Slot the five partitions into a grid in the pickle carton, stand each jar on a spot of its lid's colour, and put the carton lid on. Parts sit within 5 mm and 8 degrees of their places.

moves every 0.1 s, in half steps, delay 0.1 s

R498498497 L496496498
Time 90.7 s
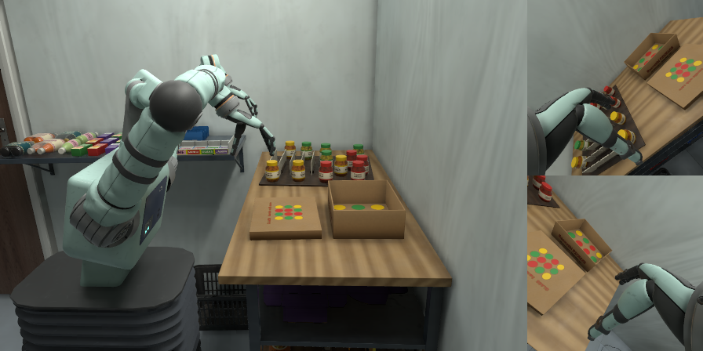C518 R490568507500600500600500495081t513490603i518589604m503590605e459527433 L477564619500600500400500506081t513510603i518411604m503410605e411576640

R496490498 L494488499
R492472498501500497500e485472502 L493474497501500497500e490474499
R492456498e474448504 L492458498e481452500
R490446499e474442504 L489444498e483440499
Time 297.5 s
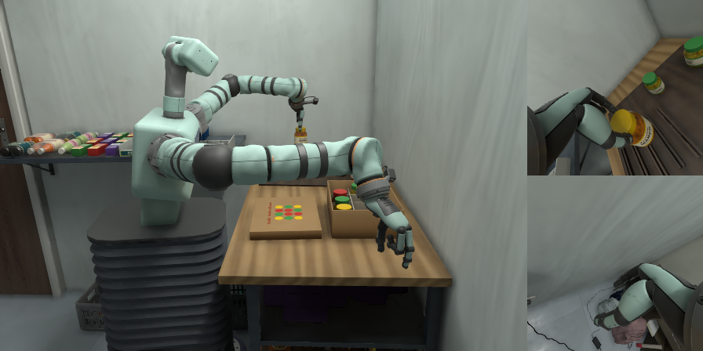C518 R558602429500600500540500408038t512505604i513573605m505537562e473557441 L536590679500600501487501401025t513487604i513437605m505463553e465543688

L518500391500522500500
L517500392498522501500
L518498394498522501500
L518498394499522498500
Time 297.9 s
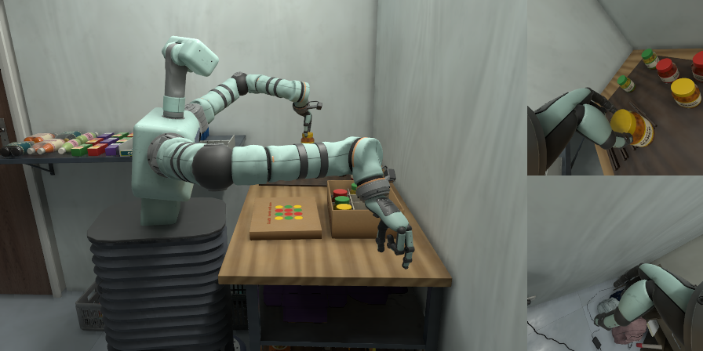C518 R558602428500600500540500408038t512505604i513573605m505537562e473557441 L541591655500600501471501404025t513487604i513437605m505463553e475541680

L517498392499522498500
L516500395498522501500t503480496
L518498394498522501500
L518498394497522499500
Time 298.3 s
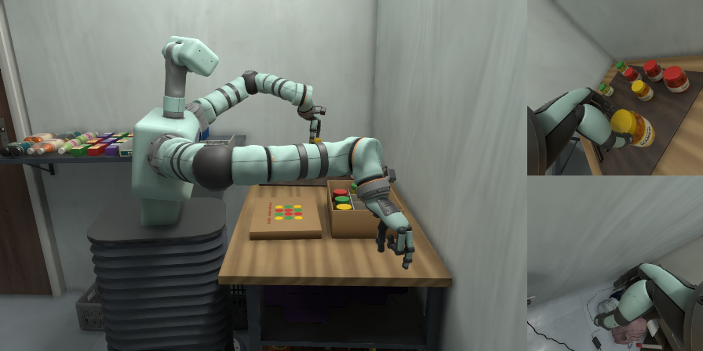C518 R558602428500600500540500408038t512505604i513573605m505537562e473557441 L545591631500600501455501411025t513487604i513437605m505463553e487539667

L517498397499522498500e544512432
L517498397499522498500e541518431
L517500397499522498500e537522424
L519500396499522498500
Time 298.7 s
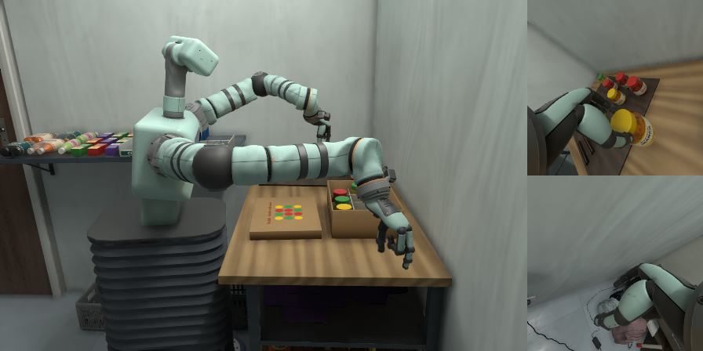C518 R558602428500600500540501408038t512505604i513573605m505537562e473557441 L550592607500600501440501420025t514487604i513437605m505463553e496540652

L519498396497522499500
L517498397499522498500
L513498409499520498500
L511496431499516498500
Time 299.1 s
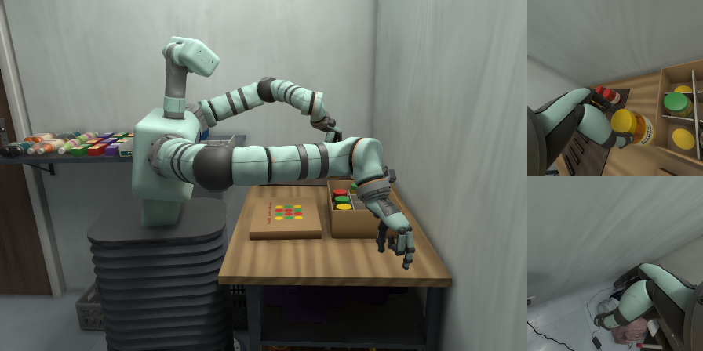C518 R558602428500600500540501408038t512505604i513573605m505537562e473557441 L555593583500600501428500431025t514487604i513437605m505463553e503544633

L506496458499510498500
L502496485
hold
hold
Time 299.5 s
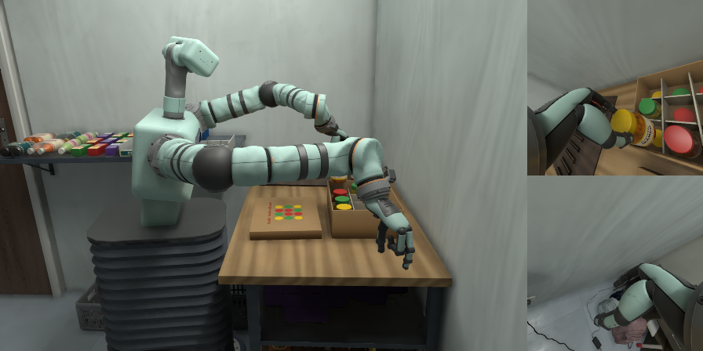C518 R558602428500600500540501408038t512505604i513573605m505537562e473557441 L557593572500600501423500437025t514487604i513437605m505463553e504546624

hold
hold
hold
L496494505
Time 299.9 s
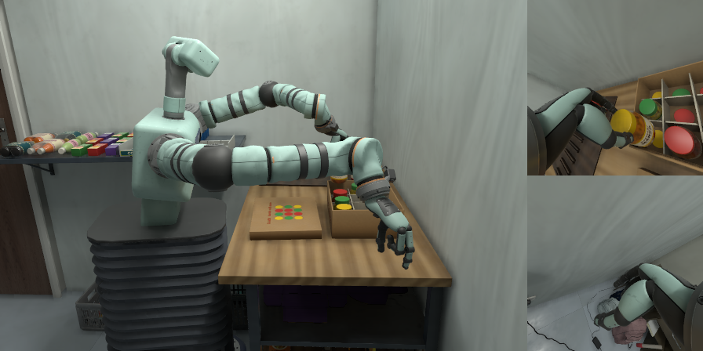C518 R558602428500600500540501408038t512505604i513573605m505537562e473557441 L557593572500600501423500437025t514487604i513437605m505463553e504546624

hold
hold
hold
hold
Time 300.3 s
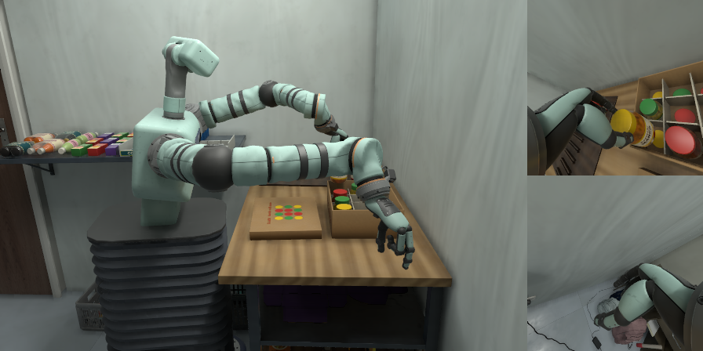C518 R558602428500600500540501408038t512505604i513573605m505537562e473557441 L557593573500600501423501437025t514487604i513437605m505463553e504546625

L498516504e506524501
L499536506
L498548504
L497554502
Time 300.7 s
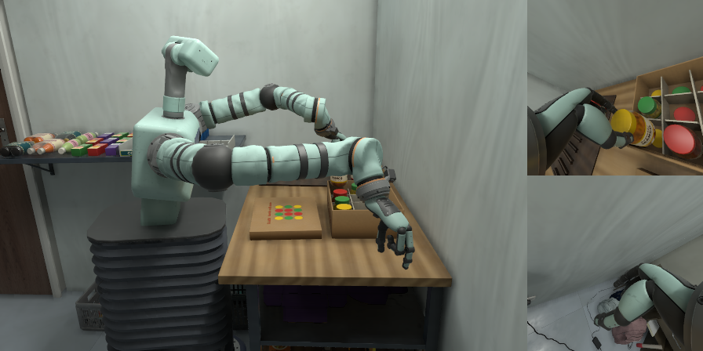C518 R558602428500600500540501408038t512505604i513573605m505537562e473557441 L557597573500600501423501437025t514487604i513437605m505463553e505549625

L497556502
L497554502
L497544502
L497534502
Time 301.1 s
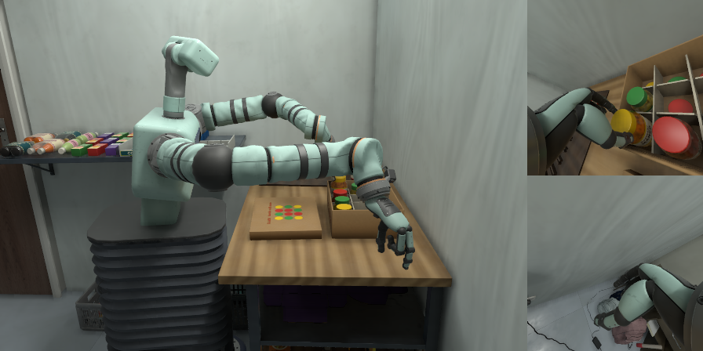C518 R558602428500600500540501408038t512505604i513573605m505537562e473557441 L557611573500600501423500437025t514487604i513437605m505463553e506557625

L497518502
hold
hold
hold
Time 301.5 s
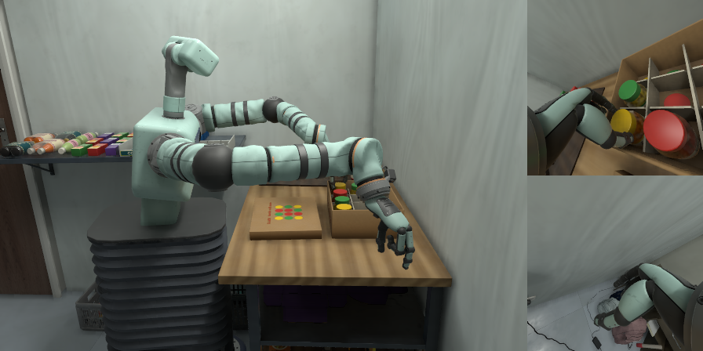C518 R558602428500600500540501408038t512505604i513573605m505537562e473557441 L557616573500600501423501437025t514487604i513437605m505463553e506560625

L497498502t500490499i500510499
L497500502t499500500i500501500
L497500502t500501500i500499500
Lt500501500i500499500
